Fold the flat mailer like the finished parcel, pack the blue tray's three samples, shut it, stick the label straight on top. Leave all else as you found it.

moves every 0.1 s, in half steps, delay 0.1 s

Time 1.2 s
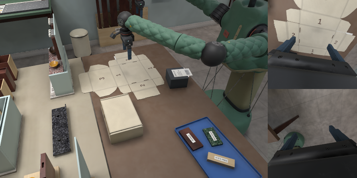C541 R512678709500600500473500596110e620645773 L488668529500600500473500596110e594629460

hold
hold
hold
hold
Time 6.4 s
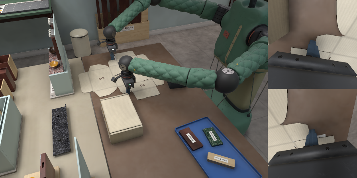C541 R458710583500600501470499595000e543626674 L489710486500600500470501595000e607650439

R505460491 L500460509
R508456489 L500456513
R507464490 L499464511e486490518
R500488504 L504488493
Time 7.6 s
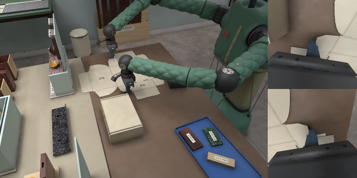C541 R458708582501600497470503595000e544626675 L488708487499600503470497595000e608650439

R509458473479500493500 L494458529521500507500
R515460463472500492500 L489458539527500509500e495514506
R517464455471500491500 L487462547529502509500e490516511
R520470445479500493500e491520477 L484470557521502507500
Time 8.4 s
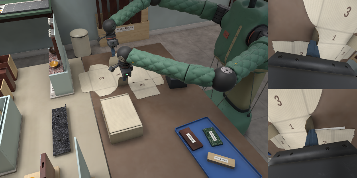C541 R464697562508597476471525592000e543627672 L482697506493597524471475592000e604650443

R520522445e487524443 L485524555
R517534455e485532447 L487534547
R515538463e487534455 L489538537
R511536474e490534463 L495536527
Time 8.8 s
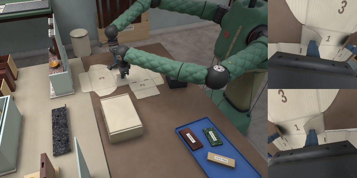C541 R468704552508597476471525592000e541630665 L479704516493597524471475592000e599653449

R507532486e491536470 L499532515
R501526503e492532480 L503526499
R496518516 L506518489
R494514524 L504516493
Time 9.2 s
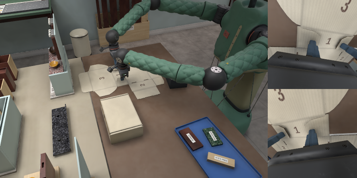C541 R468708551507597475470526592000e541632664 L479708517492597525471474592000e598655450

R494516524 L500516504
R491514525 L496514512
R491506527 L495506513
R491472529 L501474503
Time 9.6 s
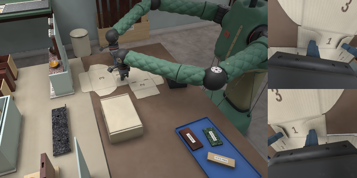C541 R467709554508596475470527592000e541634666 L478708519492597525471474592000e597656451

R490440536e504480505 L507442486
R490426545e504476509 L518428462
R488442562e505490521 L527442440
R483472572e501508523 L527470426
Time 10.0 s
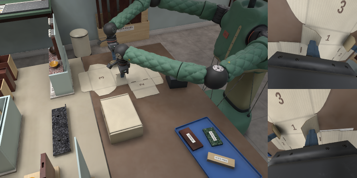C541 R464697565507597475471526592000e543627674 L481697511492597524471474592000e601650446

R487492577e502516530 L534492427
R518498595508500502500e512504558 L569500432493500496500
R557496607514500503500e527484582 L608496448487500495500
R592496596515500506500e532476585 L630498476484500496500
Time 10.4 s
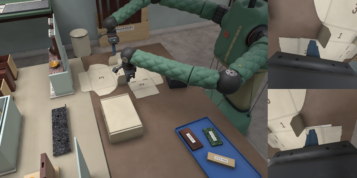C541 R467697584506598480470521593000e548625690 L495697497494598520470479593000e614649433

R611506581517500507500e533480578 L639506498482500495500
R619516562518500505500e530486563 L634518516483500493500
R621526554519500503500e529490553 L629526525484500492500
R623526551519500503500e529490549 L629528529484500492500
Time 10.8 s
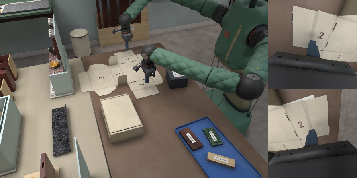C541 R492700599501600493470507595000e557619709 L524700499497600507470492595000e628647421

R612520545514500503500e524492540 L618520528485500494500
R572514526508500502500 L576512519
R527508509504500500500 L527506509
hold
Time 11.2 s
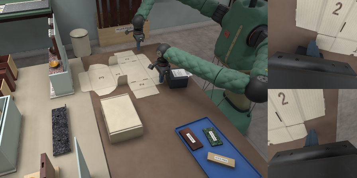C541 R508704605499600500470500595000e562617716 L540704503499600500469500595000e634647418

L498502499
hold
hold
hold
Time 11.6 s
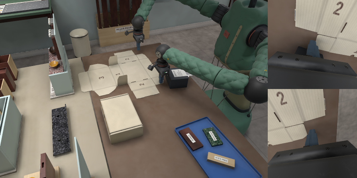C541 R507704605500600500470500595000e562617716 L540704503500600500470500595000e634647418

hold
R501498498 L501498498
R502498496
hold
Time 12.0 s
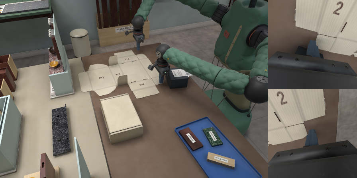C541 R507704605500600500470500595000e562617716 L540704503500600500469500595000e634647418

hold
R503498499 L503500499
R503508495 L502510496
R502520488 L503520495
R502532488 L501530498
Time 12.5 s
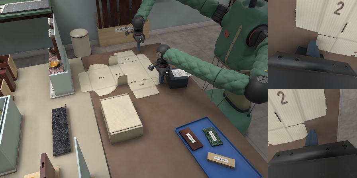C541 R508706604500600500470500595000e561618714 L540706502500600500469500595000e634648417

R505534491 L500534504
R506518489 L498522512
R507502486e487500477 L498502517
R506492488 L497496514500500500500
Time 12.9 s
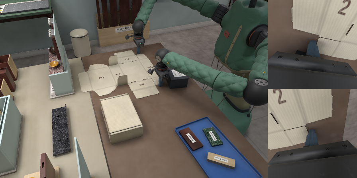C541 R508711602500600500470500595000e559620712 L540711503500600500469500595000e632650418

R503484495 L499486506
R503472495 L499472506
R505462494 L500462509
R508458489 L499458515e485484510
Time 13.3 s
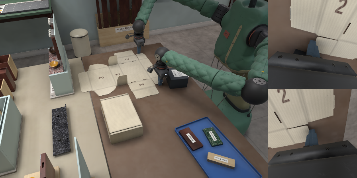C541 R508708601500600501470499595000e559618712 L539708504500600499469501595000e632648419

R506462488 L500462513
R500484504 L504484497
R493514521e498514504 L508514480
R494536520e494518499 L507536481
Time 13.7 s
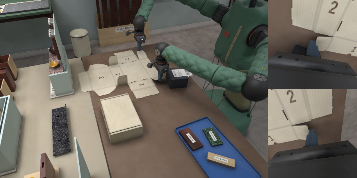C541 R508703601500600500470499595000e560617713 L539704504500600500469500595000e633647418

R499542506 L503542495
R504526493 L499526506
R506506488 L497506514
R507484486496500500500 L499482515504500502500
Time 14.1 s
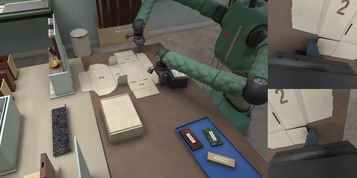C541 R508711601500600500470500595000e559619712 L539711504500600500469500595000e632650418

R508472489492500498500 L500472513508500502500
R509460482485500494500 L497462519515500506500
R511456474479500493500 L492456528521500507500
R512458464472500492500e500516509 L489458537527500509500e504508497
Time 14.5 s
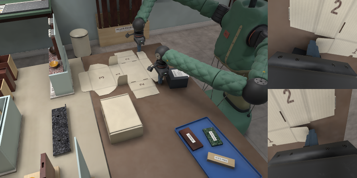C541 R509705599502600493470507595000e561620715 L538705506497600507469492595000e634650417

R517462455471500491500 L488460545528500510500
R519470447479500493500 L485470555521500507500
R518476444488500496500 L482476556512500504500
R520484440e477494454 L483486559
